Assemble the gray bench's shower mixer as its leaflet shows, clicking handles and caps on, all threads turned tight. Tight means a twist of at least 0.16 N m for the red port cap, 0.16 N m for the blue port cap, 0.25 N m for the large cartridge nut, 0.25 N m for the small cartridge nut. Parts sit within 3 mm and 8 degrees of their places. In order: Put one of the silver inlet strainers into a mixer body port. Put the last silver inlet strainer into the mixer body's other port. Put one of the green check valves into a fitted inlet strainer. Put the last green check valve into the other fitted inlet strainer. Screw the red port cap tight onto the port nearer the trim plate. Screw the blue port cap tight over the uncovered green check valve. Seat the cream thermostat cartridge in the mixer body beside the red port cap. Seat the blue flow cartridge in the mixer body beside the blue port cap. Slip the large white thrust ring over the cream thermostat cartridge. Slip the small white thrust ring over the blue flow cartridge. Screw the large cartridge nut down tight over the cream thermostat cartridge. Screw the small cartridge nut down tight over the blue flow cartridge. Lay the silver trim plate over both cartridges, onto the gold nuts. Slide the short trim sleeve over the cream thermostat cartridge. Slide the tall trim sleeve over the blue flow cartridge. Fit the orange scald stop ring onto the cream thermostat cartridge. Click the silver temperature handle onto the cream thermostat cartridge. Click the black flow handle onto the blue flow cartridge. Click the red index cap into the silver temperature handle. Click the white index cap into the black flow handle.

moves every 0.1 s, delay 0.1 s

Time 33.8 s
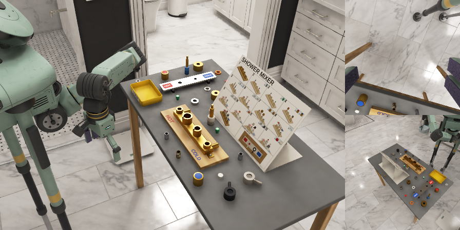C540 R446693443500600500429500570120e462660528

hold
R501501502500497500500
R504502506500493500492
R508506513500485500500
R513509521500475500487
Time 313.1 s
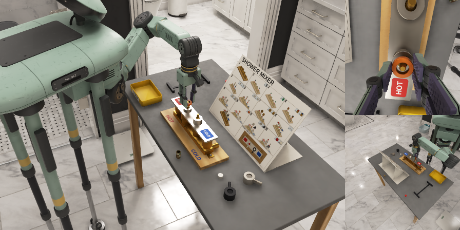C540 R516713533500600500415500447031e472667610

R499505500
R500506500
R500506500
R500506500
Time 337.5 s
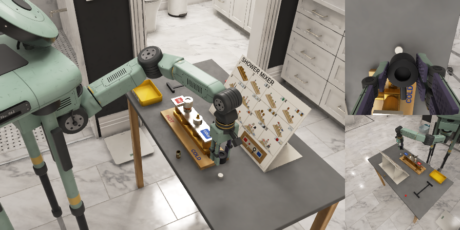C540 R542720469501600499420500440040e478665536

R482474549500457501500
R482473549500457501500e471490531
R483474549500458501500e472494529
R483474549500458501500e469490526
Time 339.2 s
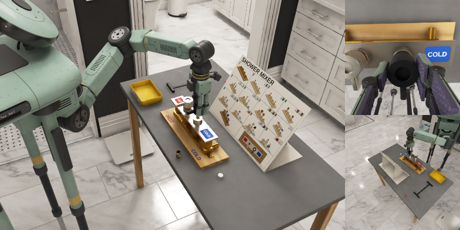C540 R526708514500600500541500409040e451662562

R499505500
R499506500
R500506500
R500505500
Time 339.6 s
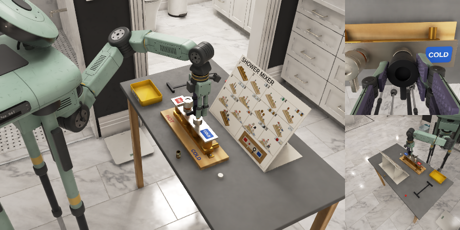C540 R525710514500600500541500409040e451663563

R500505500
R500506500
R500506500
R500506500
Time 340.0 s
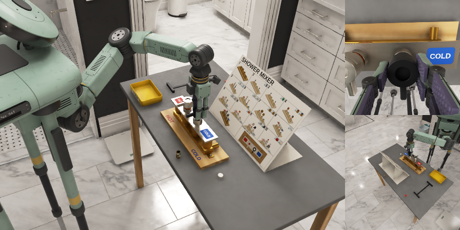C540 R526712514500600500541500409040e451664563

R500506500
hold
R500502500
R500500500
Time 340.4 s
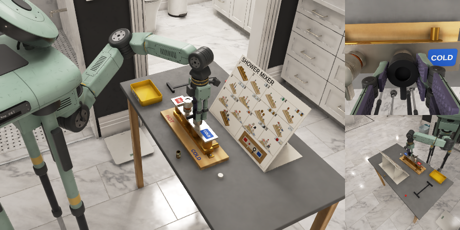C540 R526714514500600500541500409040e451665564

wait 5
R500502500
R500504500
R500507500
R500509500
hold
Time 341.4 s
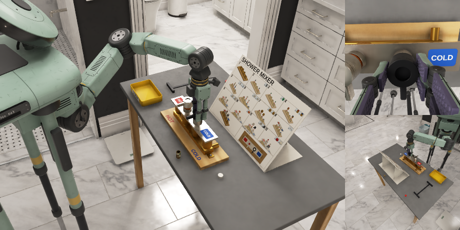C540 R525714514501600500541500409040e451665564

R500509500
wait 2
R500503500
R500499500
R500498500
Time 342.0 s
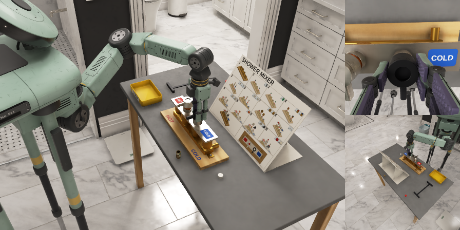C540 R526714513500600500541500409040e451665564

hold
hold
R500500500500500500500
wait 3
R500500500500500500511
hold
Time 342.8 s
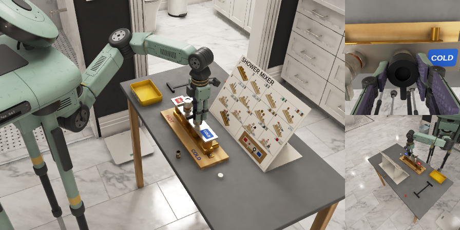C540 R526714513500600500541500409040e451665564

hold
hold
hold
hold
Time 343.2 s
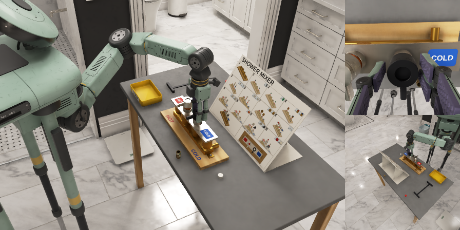C540 R526714513500600500541500409051e451665564

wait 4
R500499500
hold
R499499500
hold
hold
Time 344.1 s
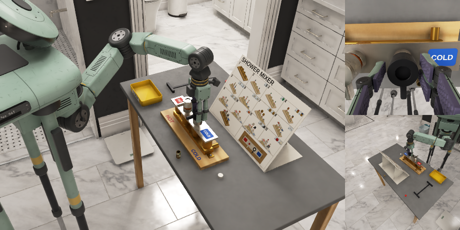C540 R525714513500600500541500409051e451664564

R501494500
R501486500
R501474500
R500466500
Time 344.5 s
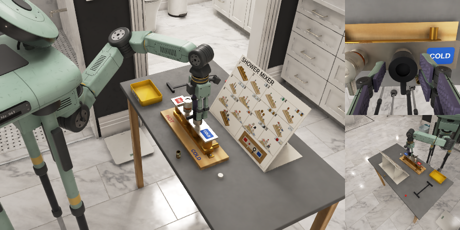C540 R526708514500600500541500409051e451662562

R500460500
R500461500
R500470500
R500480500
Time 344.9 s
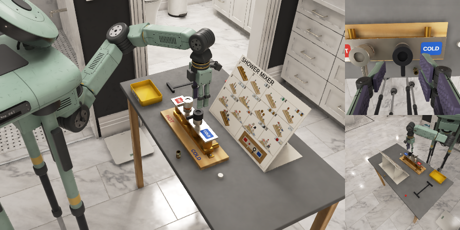C540 R526693514501600500541500409051e450656559

R500492500
hold
hold
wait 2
B503499500
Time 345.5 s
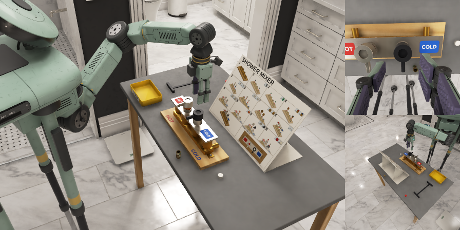C540 R526691514500600500541500409051e451655558

B512498500
B526495500
B541492500
B552489500
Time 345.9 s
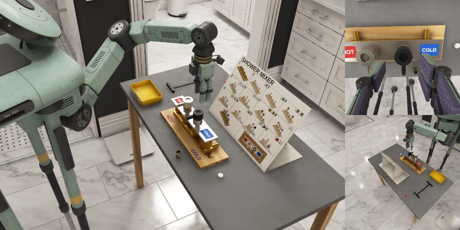C540 R531691517501600500541500409051e458655563

B560488500
B564487500
B563488500
B560488500
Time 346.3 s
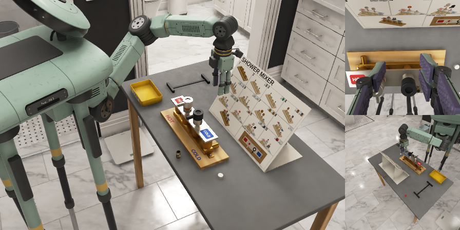C540 R552691532500600500541500409051e480655578

R499499499 B555489501
B547491501
B534493500
R499498499500500500500 B519496500
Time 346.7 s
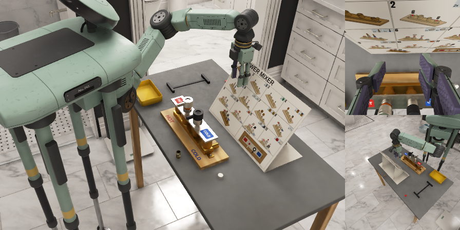C540 R569691543500600500541500409051e493655587

hold
R499499499
hold
hold
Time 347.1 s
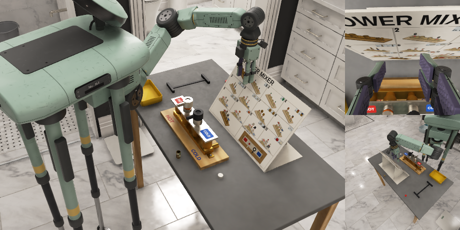C540 R573691546500600500541500409051e498655590

hold
hold
hold
R494502505500498500500
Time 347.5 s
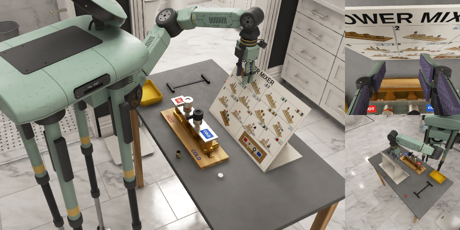C540 R572691545500600500541500409051e497655590

R487506513500497500500
R477512524500494500500
R468518533500491500500
R460522540500489500500
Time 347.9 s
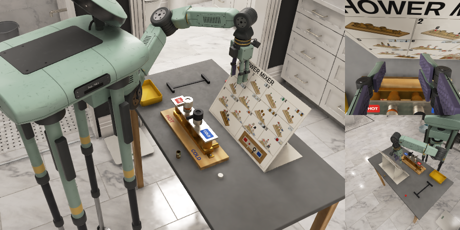C540 R566694552500600500547500412051e492655594

R459522542500488500500
R462523544499488501500
R468525546499487501500
R478527550500486501500
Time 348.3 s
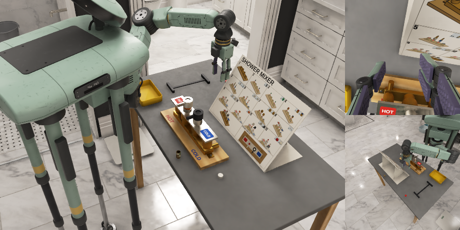C540 R549705572501600500563499422051e466662606

R489528554500486501497e475519511
R504527553500486501500e491519508
R516527553500486500496
R527526551501487500500
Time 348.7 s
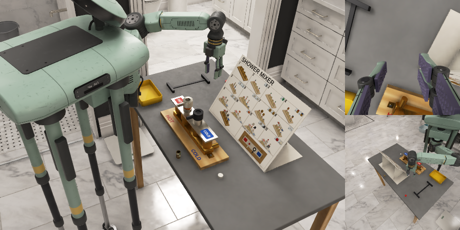C540 R549716594500600499577499436046e460669610

R534524548501488500500
R538523547501489500500
R537522545501489500496
R534523541501490499500
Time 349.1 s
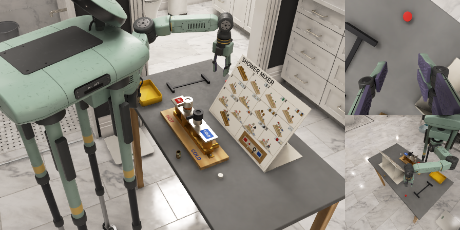C540 R562726613499600498587500450043e473675609

R530523534502491499500
R519522522502494499500
R510519510
R504512503
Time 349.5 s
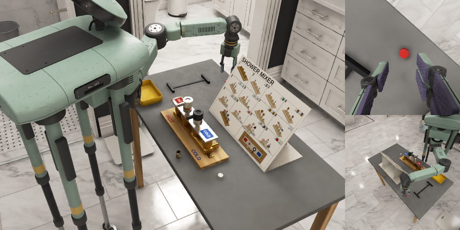C540 R570735623500600499591500458042e482680608

hold
hold
hold
R501504500
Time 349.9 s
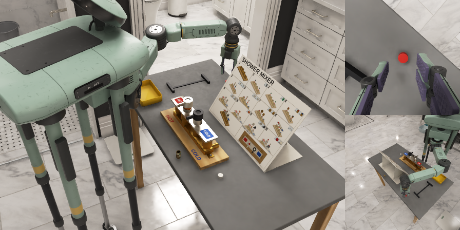C540 R571736623500600500591500458042e482681608

R501510500500500500493
R501519499
R500523499500500500488
R500521499
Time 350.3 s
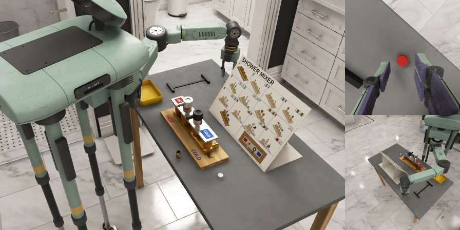C540 R571743623500600500591500458030e482684609

R500515500
R500508500
R500503500
hold
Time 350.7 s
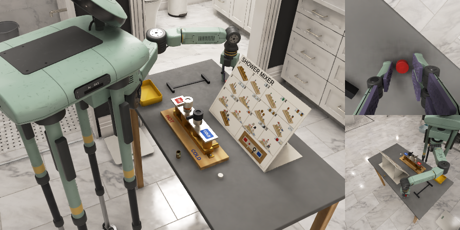C540 R571747623500600500591500458030e482685609

R500499500500500500483
hold
hold
hold
hold
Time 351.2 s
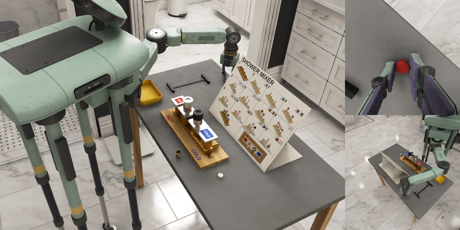C540 R571747623500600500591500458018e482685609

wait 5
R500501500
hold
hold
R500493499
R498484497500501500500
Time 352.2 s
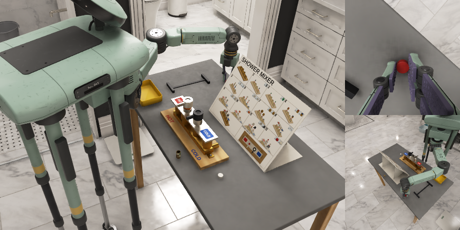C540 R571746623500600500591500458018e482685609

R492472487500504500500
R485467476500508500500
R478468464500512500500
R473472456499515501500
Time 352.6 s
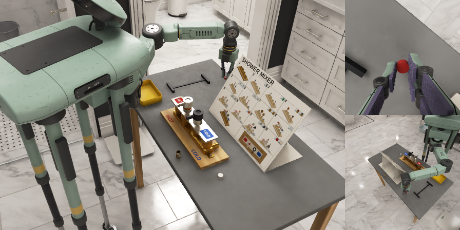C540 R567736616501600501587500451018e478680609

R470474451499517501500e472488503
R469474450499517501500
R470475451499516501500
R469475450499517501500
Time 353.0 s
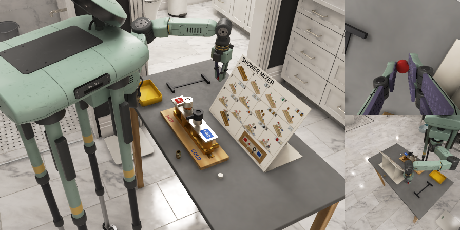C540 R554724594501600501572500431018e465672610

R470475451499517501500
R470475451499517501500
R469475450499517501500
R469475450499517501500
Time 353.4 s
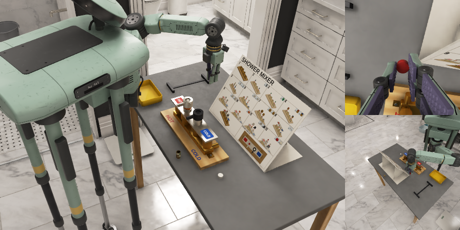C540 R541714574501600501554500416017e459667609

R470475451499516501500
R471475451499516501500e501491496
R471475451499516501500e505491496
R470475451499517501500
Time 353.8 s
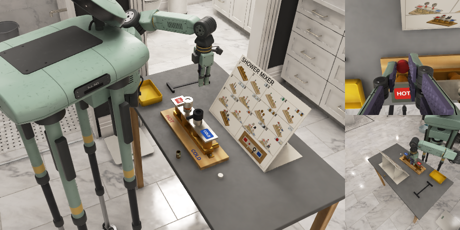C540 R531705557501600500536500407017e457663608

R471477452499516501500
R473483455499515501500
R478498464499512501500
R485513475499509501500
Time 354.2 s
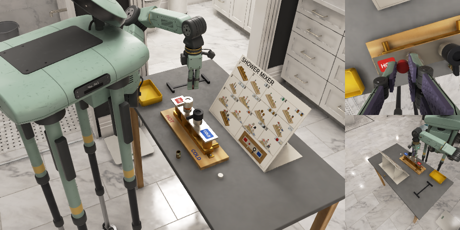C540 R518697537501600501513501401017e462657604

R492520486
R497520494
R499513498
hold
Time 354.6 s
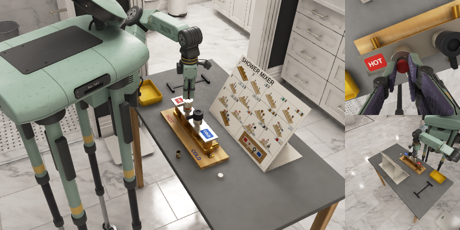C540 R516705533500600500509500400017e463659605

hold
hold
R500501500
R500503500
R500505500
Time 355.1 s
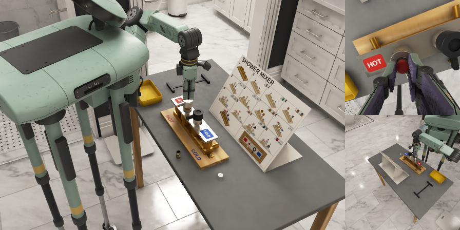C540 R516705533500600500509500400017e463659605

R500506500
R500506500
R500505500
R500504500
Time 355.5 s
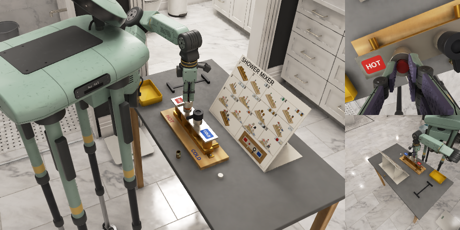C540 R516707533500600500509500400017e463660605

hold
R500500500
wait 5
R499499500500500500511
hold
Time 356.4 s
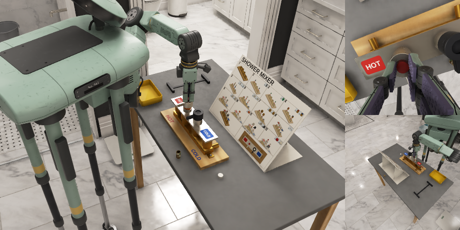C540 R516707533500600500509500400018e463660606

hold
hold
hold
R501497499
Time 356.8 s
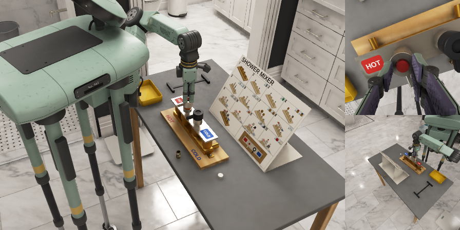C540 R516707533500600500509500400029e463660606

R501495498
hold
hold
R500500500500501500478
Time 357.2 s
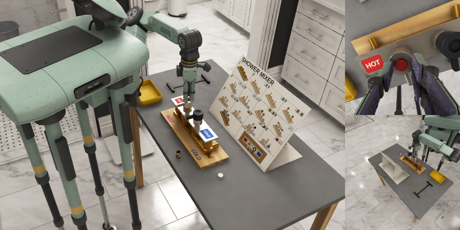C540 R516706533500600500509500400029e463659605

hold
R500500500500500500500
hold
hold
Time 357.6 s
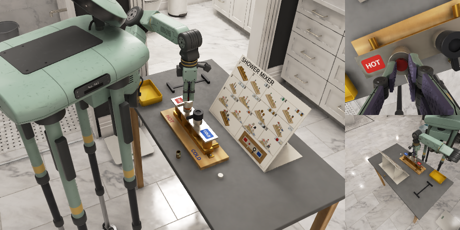C540 R516706533500600500509500400009e464659605

hold
hold
R500501500
R500504500
R500506500
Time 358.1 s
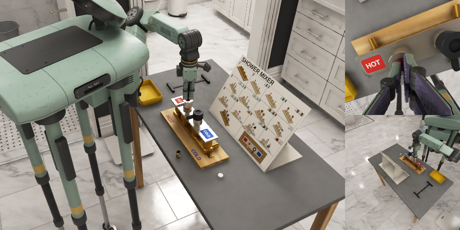C540 R516706533500600500509500400003e463659605

R500506500
hold
R500505500
hold
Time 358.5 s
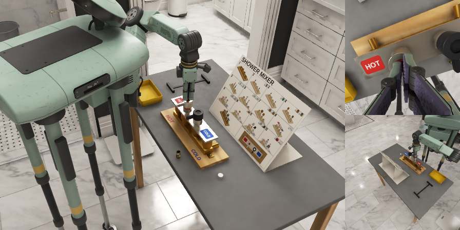C540 R516707533500600500509500400001e464659605

hold
R500497499500500500503
R501488498500501500504
R503476492500502500500
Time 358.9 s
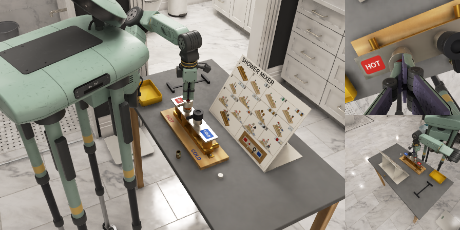C540 R516706533500600500509500400001e464658605

R507470484500503500511e519485489
R513479470500506500500e543492487
R519492458500509500508e562499483
R522504451500511500500e571506477
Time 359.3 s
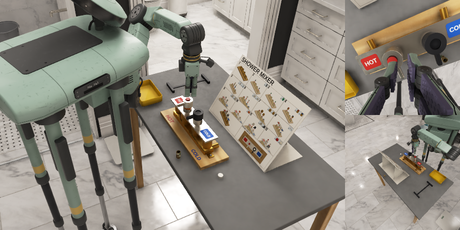C540 R520697524500600500502500400016e479655599

R523509447500512500508e570506470
R523511446499512500500e568510465
R524511446499512500507e563511460
R524512445499512499500e554508456
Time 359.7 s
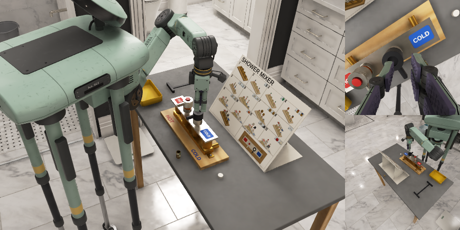C540 R529700503499600500486500401027e507658585

R524512446500512499507e544502454
R523515448500512499500
R522519451499511499506
R519526458499510499500
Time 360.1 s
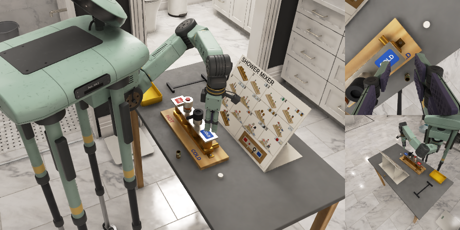C540 R538704484499600501471501404036e520658571

R516533464499508499500
R513539472499506499500
R510542480499504499500
R506544488499503499500
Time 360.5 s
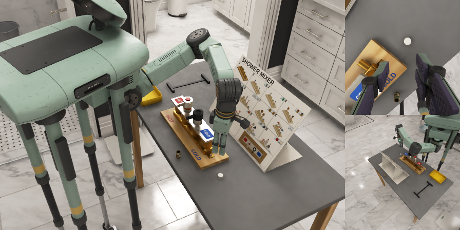C540 R545719468500600501460501408041e531664556

R503543494499502500500e510522497
R501534498e507519501
R500523500
R500512500
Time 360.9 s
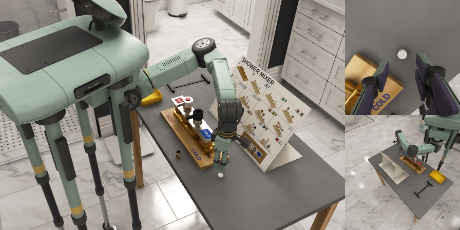C540 R546734465499600500458500409041e534671555

hold
hold
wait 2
R500505500
R500511500500500500495
